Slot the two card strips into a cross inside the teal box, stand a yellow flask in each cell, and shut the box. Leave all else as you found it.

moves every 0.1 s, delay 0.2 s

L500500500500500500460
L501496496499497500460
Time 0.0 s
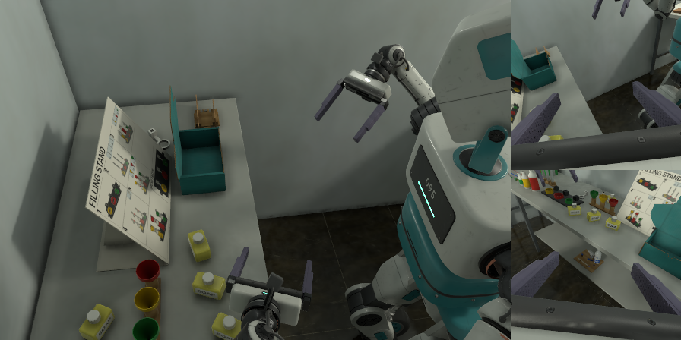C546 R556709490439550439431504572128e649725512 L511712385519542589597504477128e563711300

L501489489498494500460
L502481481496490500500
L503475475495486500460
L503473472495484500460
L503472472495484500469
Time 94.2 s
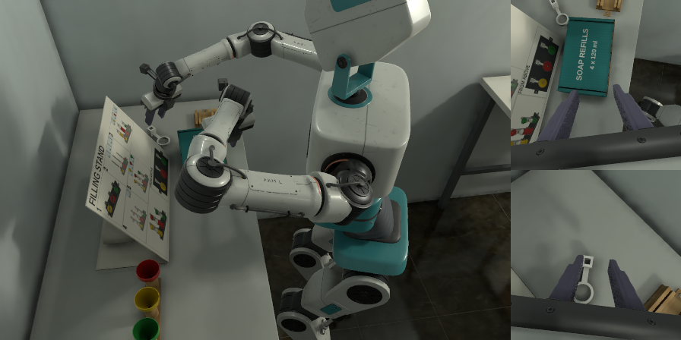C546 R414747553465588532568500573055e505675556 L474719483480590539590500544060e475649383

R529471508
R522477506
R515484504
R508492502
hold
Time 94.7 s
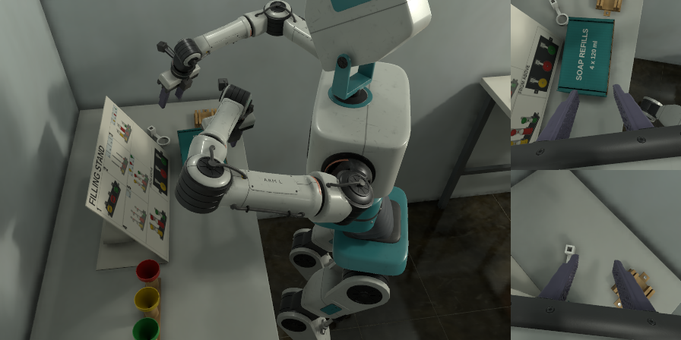C546 R428732556465588532568500573060e516665570 L474719483480590539590500544060e475649383

hold
hold
hold
hold
hold
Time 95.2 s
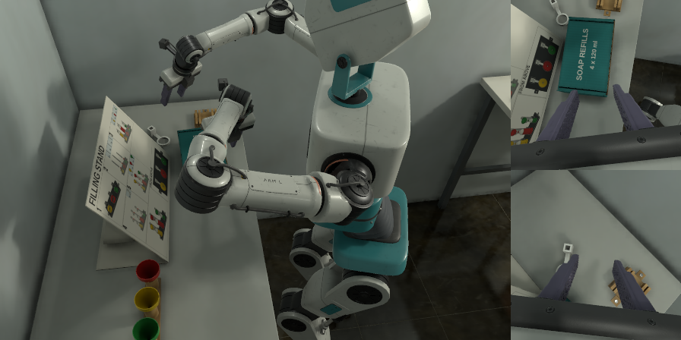C546 R429730557466588532569500573060e518664571 L474719483480590539590500544060e475649383

hold
hold
hold
hold
hold
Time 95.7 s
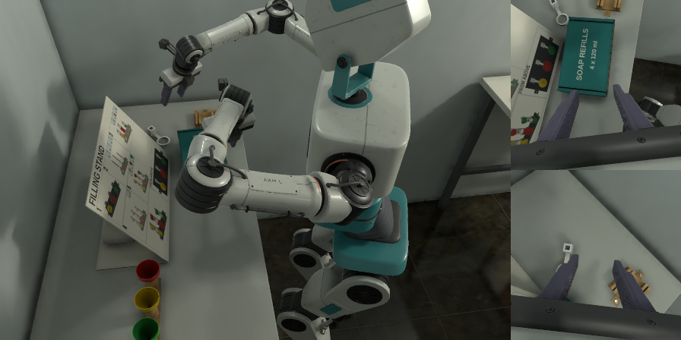C546 R429730557466588532569500573060e518664571 L474719483480590539590500544060e475649383

done
